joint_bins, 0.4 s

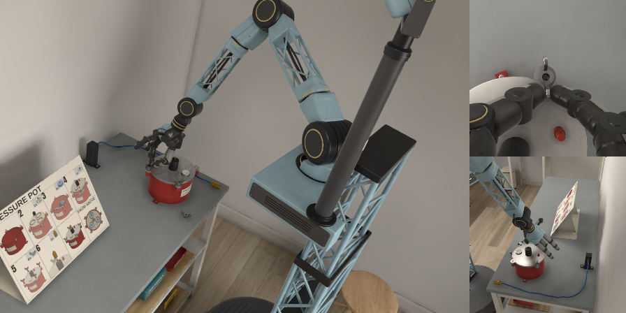R joints 25 60 29 114 -27 4 28, 675 86 152, 17 36 -92, 97 -24 8, 3, tips 0 -15 175, 30 96 176, 0 11 178, -30 95 176. Torso joints 755. Camera -314 1270 1355, 39 -72 -58, -77 -60 23

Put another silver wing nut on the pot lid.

82 115 98 118 118 154 173 54 128 116 129 128 145 117 128 142 128 128 142 120 128
